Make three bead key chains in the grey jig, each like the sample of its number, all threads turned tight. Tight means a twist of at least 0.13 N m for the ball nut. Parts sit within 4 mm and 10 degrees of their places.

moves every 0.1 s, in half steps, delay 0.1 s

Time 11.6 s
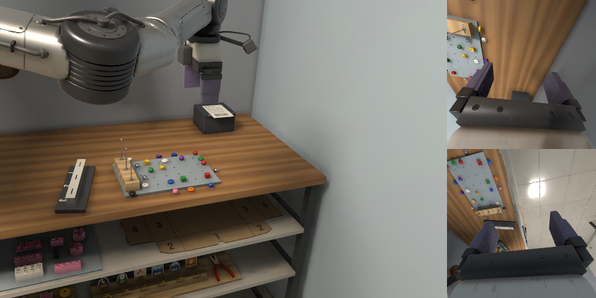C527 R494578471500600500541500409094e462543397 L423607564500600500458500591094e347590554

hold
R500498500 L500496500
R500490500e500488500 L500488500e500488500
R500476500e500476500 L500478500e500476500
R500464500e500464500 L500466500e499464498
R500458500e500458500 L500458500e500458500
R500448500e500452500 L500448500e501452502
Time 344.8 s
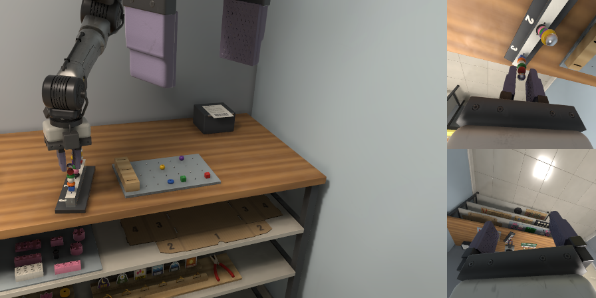C527 R500528338500600500438500421094e419493332 L420631475500600500574500567021e417551550

L498500498500390500500
L500500498500390500500
L500500500500392500500
L500500500500392498500
L500498500500408498500e420474450
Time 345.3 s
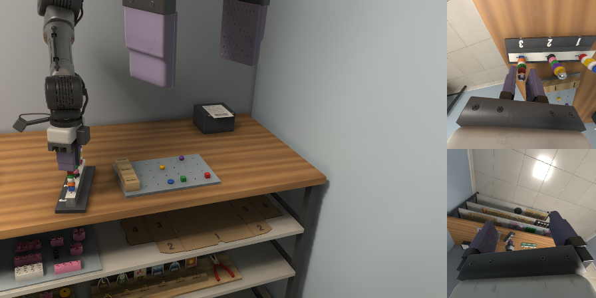C527 R500528338500600500438500421094e419493332 L420631475500600500486500599021e391545540

L498500500500446500500
L502500500
hold
hold
hold
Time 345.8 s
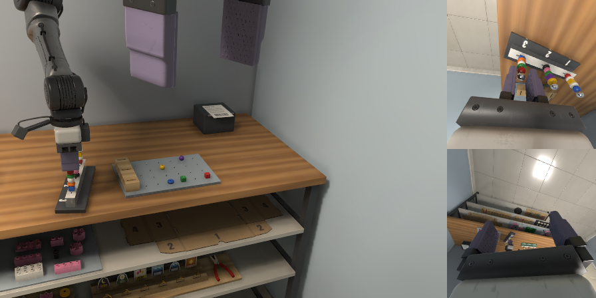C527 R500528338500600500438500421094e419493332 L420631475500600500463500593021e386543537

L500500500500500500479
hold
hold
hold
hold
hold
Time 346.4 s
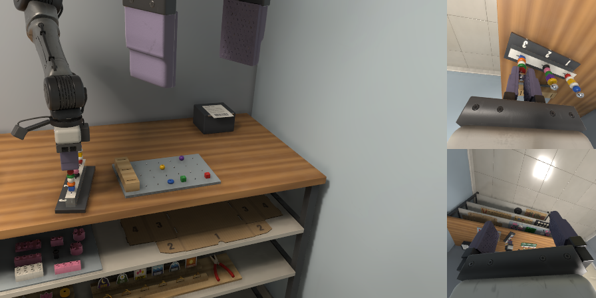C527 R500528338500600500438500421094e419493332 L420631475500600500463500593013e386543537

L500500500500504500500
L500500500500536500500
L500500498500578500500
L500500500500604500500e595528555
L500500500500608500500
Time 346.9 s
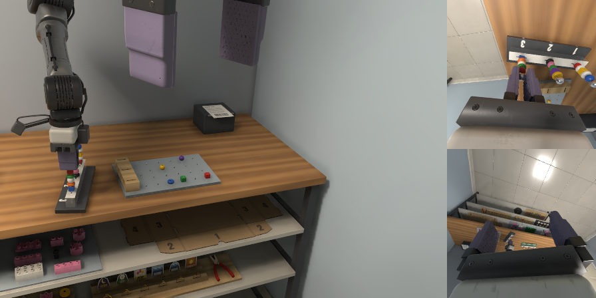C527 R500528338500600500438500421094e419493332 L420631475500600500508500600013e397546543

L500500500500608500500
L500500500500610500500
L500500500500610500500e608522520
L500500500500608502500
L500500500500610502500
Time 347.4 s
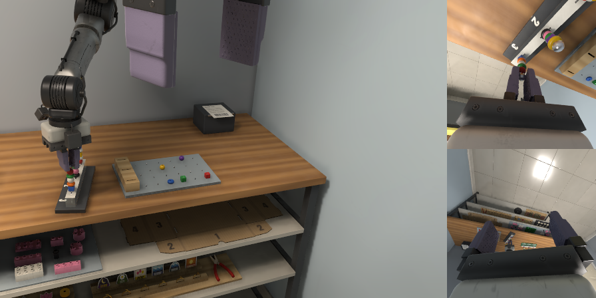C527 R500528338500600500438500421094e419493332 L420631475500600500587500549013e424552550

L500500500500610500500
L500500500500610500500
L500500500500608502500
L500500500500608502500
L500500500500610500500
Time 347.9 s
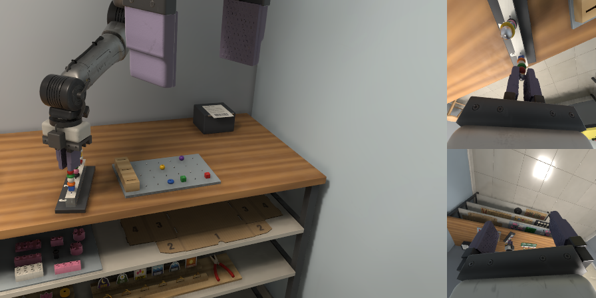C527 R500528338500600500438500421094e419493332 L420631475500600500589500455013e446555547

L500500500500610500500
L500500500500610500500
L500500500500610500500
L500500500500610500500
L500500500502608502500
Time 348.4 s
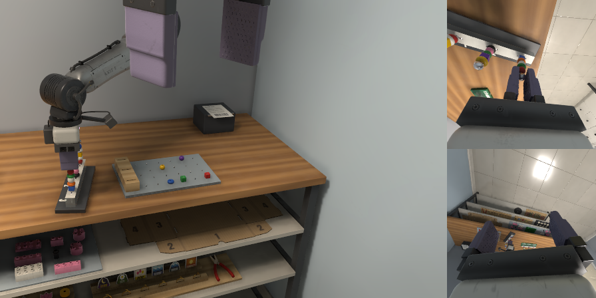C527 R500528338500600500438500421094e419493332 L420631475500600500512500401013e463556538

L500500500502608502500
L500500500500610500500
L500500500500610500500e558498443
L500500500500610500500
L500500500502610500500
